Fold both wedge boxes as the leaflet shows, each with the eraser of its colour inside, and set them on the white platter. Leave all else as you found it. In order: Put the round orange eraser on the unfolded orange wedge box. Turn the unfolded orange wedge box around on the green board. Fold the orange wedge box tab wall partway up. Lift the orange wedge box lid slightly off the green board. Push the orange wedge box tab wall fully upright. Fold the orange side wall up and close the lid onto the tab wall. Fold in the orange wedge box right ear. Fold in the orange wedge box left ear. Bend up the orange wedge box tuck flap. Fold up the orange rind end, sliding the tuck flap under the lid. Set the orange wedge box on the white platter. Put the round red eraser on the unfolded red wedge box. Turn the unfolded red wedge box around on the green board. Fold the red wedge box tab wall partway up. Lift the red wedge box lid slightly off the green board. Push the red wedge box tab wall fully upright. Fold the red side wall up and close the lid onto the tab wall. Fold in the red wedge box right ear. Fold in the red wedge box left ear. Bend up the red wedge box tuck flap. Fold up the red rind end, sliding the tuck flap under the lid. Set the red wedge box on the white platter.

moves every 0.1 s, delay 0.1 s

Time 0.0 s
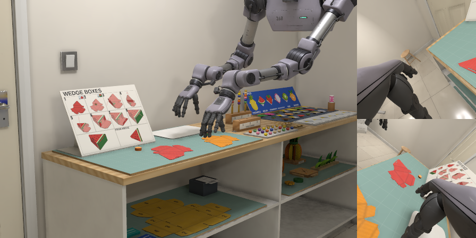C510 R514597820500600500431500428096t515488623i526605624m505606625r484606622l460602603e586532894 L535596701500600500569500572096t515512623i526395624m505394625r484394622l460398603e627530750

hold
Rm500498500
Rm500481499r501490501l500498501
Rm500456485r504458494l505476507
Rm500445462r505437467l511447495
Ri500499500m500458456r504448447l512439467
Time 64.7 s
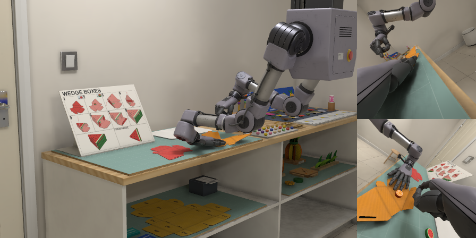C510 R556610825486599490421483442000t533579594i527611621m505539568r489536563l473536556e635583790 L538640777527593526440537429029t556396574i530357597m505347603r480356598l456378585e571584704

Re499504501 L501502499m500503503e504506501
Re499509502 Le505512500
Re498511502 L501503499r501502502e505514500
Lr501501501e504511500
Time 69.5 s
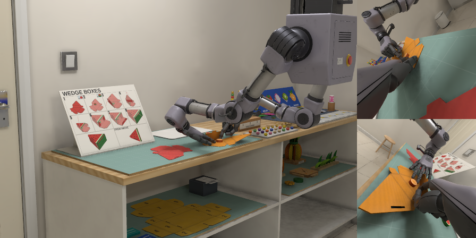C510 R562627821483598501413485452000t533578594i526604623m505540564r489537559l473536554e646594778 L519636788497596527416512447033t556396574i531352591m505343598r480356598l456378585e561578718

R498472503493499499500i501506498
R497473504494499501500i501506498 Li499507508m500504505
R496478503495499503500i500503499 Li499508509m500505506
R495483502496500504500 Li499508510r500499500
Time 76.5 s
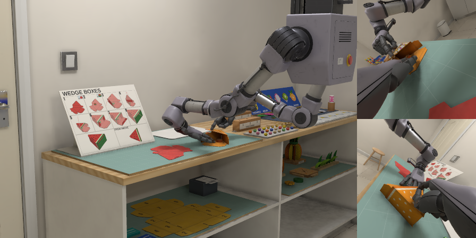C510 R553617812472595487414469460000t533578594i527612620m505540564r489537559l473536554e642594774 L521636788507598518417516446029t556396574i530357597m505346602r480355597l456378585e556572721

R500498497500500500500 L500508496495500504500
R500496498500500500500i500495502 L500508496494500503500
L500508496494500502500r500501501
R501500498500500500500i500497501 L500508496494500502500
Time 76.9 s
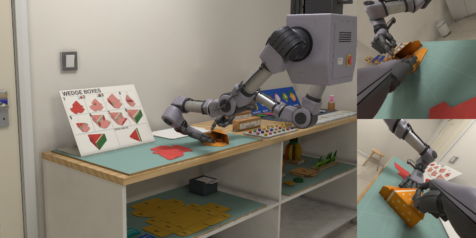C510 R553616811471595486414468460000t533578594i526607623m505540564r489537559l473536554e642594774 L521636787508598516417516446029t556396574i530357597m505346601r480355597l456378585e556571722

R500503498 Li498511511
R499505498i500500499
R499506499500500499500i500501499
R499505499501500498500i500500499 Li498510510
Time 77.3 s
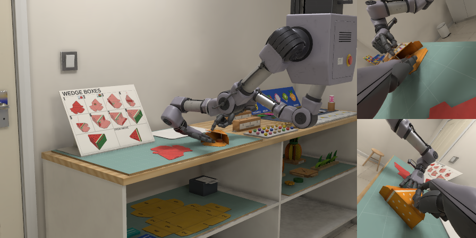C510 R552617811471595486414468460000t533578594i526606622m505540564r489537559l473536554e642594774 L521636787510598515417516446029t556396574i530358598m505346601r480356598l456378585e554569723

R499504499501500498500i500501499
R500503499501500498500 Lm500508508
R501503499 L501508497
Li499510509
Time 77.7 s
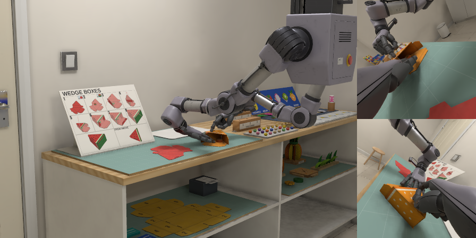C510 R552618811473596487413470460000t533578594i526608621m505540564r489537559l473536554e641593773 L521636787510598514417516446029t556396574i530357598m505346601r480356598l456378585e554569723

Ri500499501 Lm500509509
Lr500500499
Ri500500501 Li499509509
R502502499i500501500 Lr500499499
R504502499i500502500
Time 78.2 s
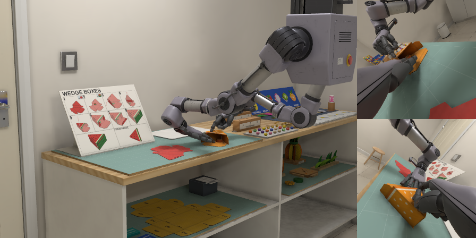C510 R552618811473596487413470460000t533578594i526608622m505540564r489537559l473536554e640593773 L521636787510598515417516446029t556396574i530358598m505346601r480356598l456378585e554569723

R505503499 L500507496495500503500i499508508
R505503499i500501500 L501505496493500501500m500509509
R503504499i500501500 L501503496490500499500r500501501
R502505499 L501501496489500498500
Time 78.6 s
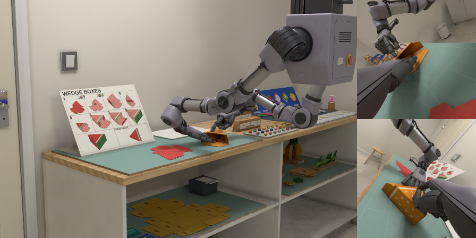C510 R553619811473596487413470460000t533578594i527613621m505540564r489537559l473536554e642594773 L521636787511599512418516445029t556396574i530358599m505347602r480355597l456378585e553568724

R501506499i500499500 L500500497490500498500i499506506
R501506498 L500500496492500499500m500508509
R500501498i500497501 L500500496495501500500m500508508
R501496498i500495502 L500502497m500506507
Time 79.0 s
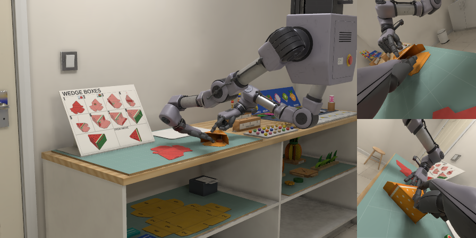C510 R554620811473595487413470460000t533578594i527616619m505540564r489537559l473536554e643594774 L522634786517598501419515443025t556396574i530363604m505348604r480356598l456378585e547557729

R500492498i499494502 Li500501501m500506506
R501490498i499494502
R505493496501499499500i500497501 Li500499499
R510498493501497498500i500501500 Li500498498
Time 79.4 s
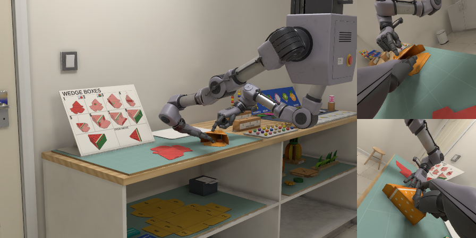C510 R554617811473596487413470460000t533578594i526610621m505540564r489537559l473536554e642594773 L522634786518598501419515444025t556396574i530363604m505349604r480356598l456378585e546554730

R513500491501496498500 Li500498498m500505505
R513500492500496498500 Li500495495m500505505
R508504494500498499500 Li500496495m500505505
R503508497 Li500497496m500505504
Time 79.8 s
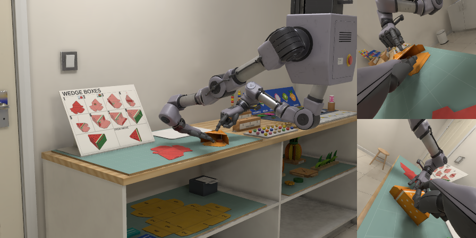C510 R559617808476596488415473456000t533578594i526610621m505540564r489537559l473536554e644595772 L522634786518598501419515444027t556396574i530360601m505348604r480356598l456378585e546554730

R500509499 Lm500504504
R500509500 Li500499499m500504504
R500510500i500499500
R501511499 Lm500504504
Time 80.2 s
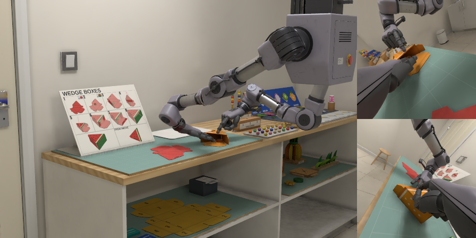C510 R559619807476596487415473455000t533578594i527612621m505540564r489537559l473536554e645595771 L522634786517598500419515444029t556396574i530357597m505348603r480356598l456378585e546554730

R501510499i500496501
Ri500496502
hold
R500507498
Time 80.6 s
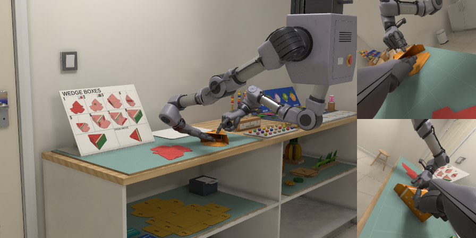C510 R560621808474596486416471455000t533578594i527615619m505540564r489537559l473536554e647595772 L522634786517598501419515444029t556396574i530357597m505348603r480356598l456378585e546554730

Ri499493503 Le504507498
Ri499492503 L497502496500498502500m500503504
L496501493503496502500
Ri499492504 L494500489504495503500m500503503
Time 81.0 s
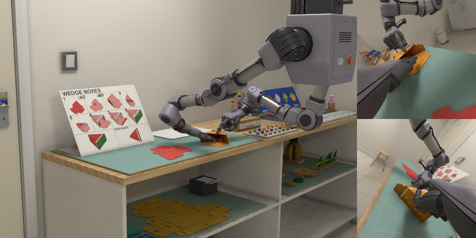C510 R560621808474595486416470455000t533578594i527615619m505540564r489537559l473536554e647596772 L521635785516599502419515443029t556396574i530357597m505347602r480356598l456378585e550563726

Ri499489505 L493500488505494502500m500503503
Ri499491504 L492501488505495500500m500502502
Ri499489504 L491502488504496498500m500500501
L491502487504496496500m500499500
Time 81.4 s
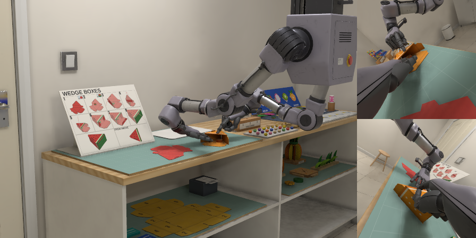C510 R560621807474595486416470455000t533578594i527614620m505540564r489537559l473536554e647596772 L519634782515598510423518439028t556396574i530357597m505349605r480356598l456378585e553571720

Ri499488504 L494502487504496495500m500498498
Ri499488504 L501502485502495497500m500498498
Ri499487504 L509501485501495499500m500500499
L516501487500495500500
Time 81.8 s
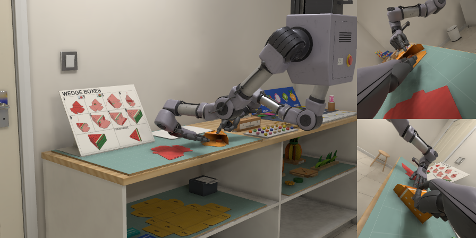C510 R559620807474595486416470455000t533578594i527612621m505540564r489537559l473536554e647596772 L517635776518597516429524434029t556396574i530357597m505348604r480356598l456378585e555578711

L518501490500495500500m500499498
Ri499487504 L519501496500496500500
L518501500500496500500
L514500506
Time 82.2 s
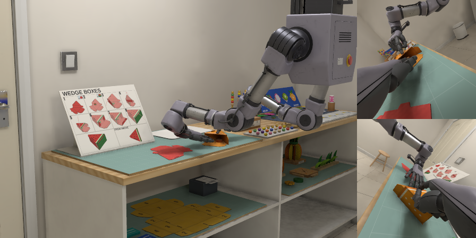C510 R559620807473595486416470455000t533578594i527611621m505540564r489537559l473536554e647596772 L524635774517597517434524429029t556396574i530357597m505347602r480356598l456378585e564586706

Ri499487505 L511500509r500499499
Ri499486505 L508500511r500499499
L504501509
L501500505r500499499
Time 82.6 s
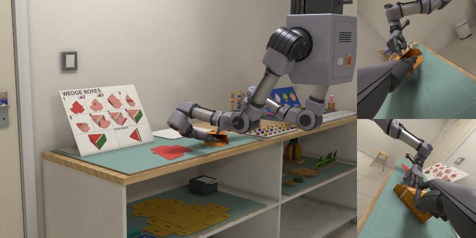C510 R559620807473595486416470455000t533578594i527612621m505540564r489537559l473536554e647596772 L528635777517597518435524428029t556396574i530357597m505347602r480356598l456378585e567586708

L500500500
L497500491500499500500
L495500482501497499500
L498500474502496498500
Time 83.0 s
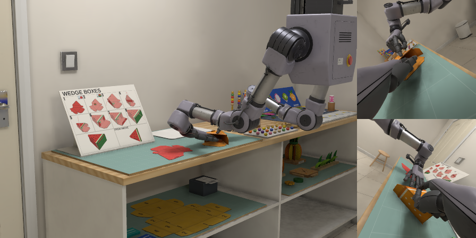C510 R559620807473595486416470455000t533578594i527612621m505540564r489537559l473536554e647596772 L527635776517597518435525428029t556396574i530357597m505347602r480355597l456378585e567587706

L504501470502496498500
Ri499485504 L509501472502497498500
L510500477502498498500r500500501
L506500487
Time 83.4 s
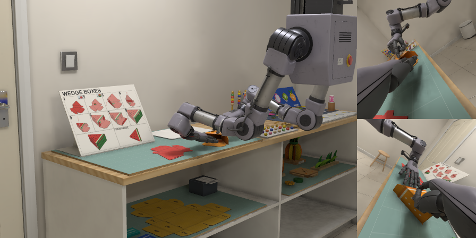C510 R559620807473595486416470455000t533578594i527611621m505540564r489537559l473536554e647596772 L530635765518596522440529425029t556396574i530357597m505347602r480355597l456378585e571592694

Ri498485504
Lr500500499
hold
Ri498484504 Lr500500499
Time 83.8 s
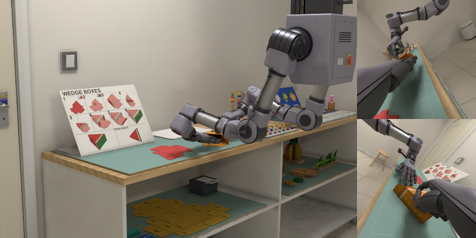C510 R559620807473595486416470455000t533578594i527611621m505540564r489537559l473536554e647596772 L530635763519596523440530425029t556396574i530357597m505347602r480355598l456378585e571593693

Lr500500501
L501501499r500500501
Ri498484505
L501501498
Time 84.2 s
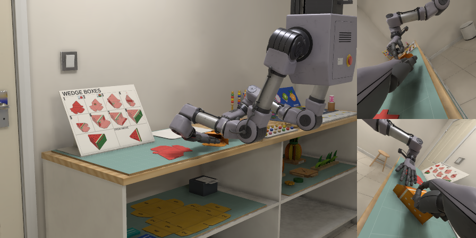C510 R559620807473595486416470455000t533578594i526610621m505540564r489537559l473536554e647596772 L530635763519596523440530425029t556396574i530357597m505347602r480354597l456378585e571593693

hold
hold
hold
L509501497498500498500
L518501493497501496500
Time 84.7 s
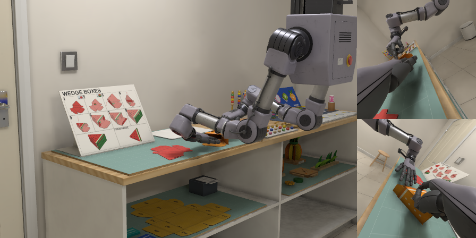C510 R559620807473595486416470455000t533578594i526610621m505540564r489537559l473536554e647596772 L531635763519596523440529425029t556396574i530357597m505347602r480355598l456378585e572593692

L529501489496502494500
L535501487495503492500
L532501492496502493500
L524501498497502495500
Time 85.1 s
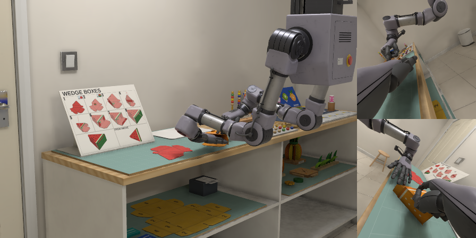C510 R559620807473595486416470455000t533578594i526610621m505540564r489537559l473536554e647596772 L541635759527595517441530425029t556396574i530357597m505347602r480355598l456378585e578595691

L517501507497501496500
L511501513
L504500514
Ri498483505 L498500510500501500500
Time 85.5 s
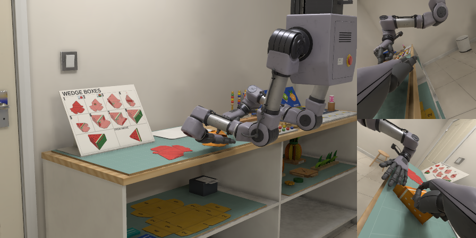C510 R559620807473595486416470456000t533578594i526611621m505540564r489537559l473536554e647596772 L549636762532594513442531425029t556396574i530357597m505347602r480355598l456378585e583595694

L492501506
L488500503
L486500503
Ri498483504 L487500506
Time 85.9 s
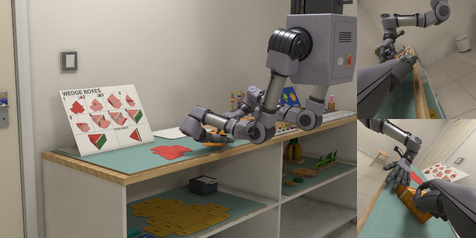C510 R559620807473595486416470456000t533578594i526610621m505540564r489537559l473536554e647596772 L546636764533594513441531426029t556396574i530357597m505347602r480355598l456378585e579593697

L490500508
L493500510
L497501512m500499499
L499500514
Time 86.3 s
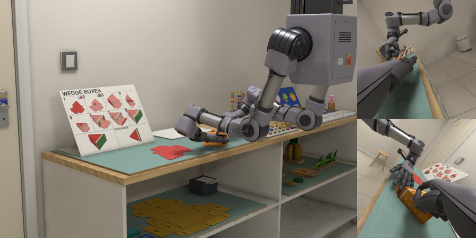C510 R559620807473595486416470456000t533578594i526610621m505540564r489537559l473536554e647596772 L542636768533594513440531426029t556396574i530357597m505347602r480355598l456378585e574591701

L502500512
L504500509
L505501505m500498498
Ri499485504 L503501500
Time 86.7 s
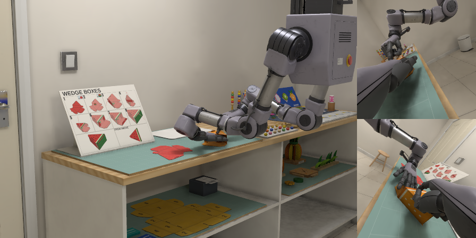C510 R559620807473595486416470456000t533578594i526609621m505540564r489537559l473536554e647596772 L541636772533594513441531426029t556396574i530357597m505348603r480355598l456378585e574590704

L500502492502499501500m500497497
L495502483504499503500
L489502475505498504500m500498497
L484502473506497504500m500500499
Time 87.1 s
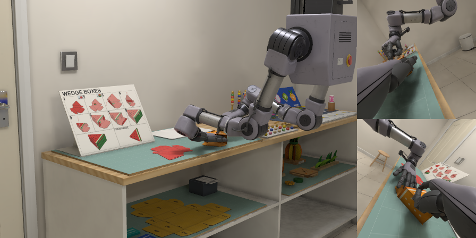C510 R559620807473595486416470455000t533578594i526610621m505540564r489537559l473536554e647596772 L541636770531594516441532426030t556396574i530357597m505345601r480355598l456378585e574591701

L480503472507497504500m500501501
L479505472507498504500
L482510481504498503500m500501502
Ri498485505 L488513492502499502500m500501501
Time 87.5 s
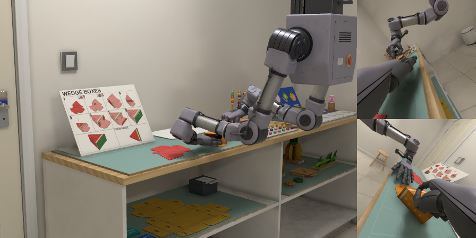C510 R559620807473595486416470456000t533578594i526610621m505540564r489537559l473536554e647596772 L533637759524593526442535427030t556396574i530357597m505346601r480355598l456378585e571594687

L495510500
L499504500
hold
hold
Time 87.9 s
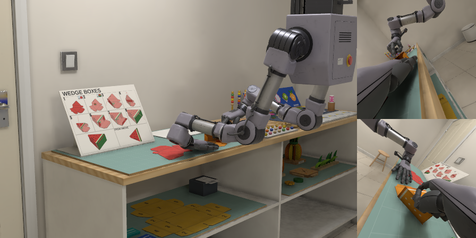C510 R559620807473595486416470456000t533578594i527611621m505540564r489537559l473536554e647596772 L529640757522593528442536427029t556396574i530357597m505346602r480355598l456378585e568593685

hold
R501502499 L500501499
R500495498
R498490498
R497488499i499486503
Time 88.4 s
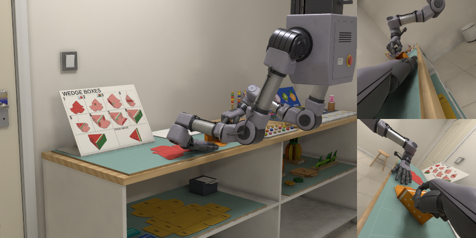C510 R559618807475596486415471455000t533578594i526603624m505540564r489537559l473536554e645595771 L529641757522593528442536427030t556396574i530357597m505346601r480355598l456378585e568593685

R491493505501501499500i499492501
R485500511500501501500i501506498 Lm500501501
R483504515499502502500i501512497
R484505515499502503500i501512497
